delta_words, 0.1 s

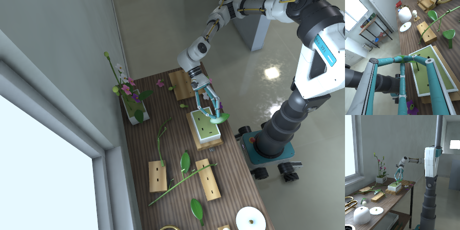R 106 926 476, 40 51 -76, -57 79 23, 8, tips 0 -8 199, 8 5 199, -11 7 199. Base. Camera 1079, -9 88 47, 99 10 0

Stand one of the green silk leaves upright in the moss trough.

R right 1 down 2 tipnear 3 tipleft 2 close 8t500502499i498499499m504498499 B500500500
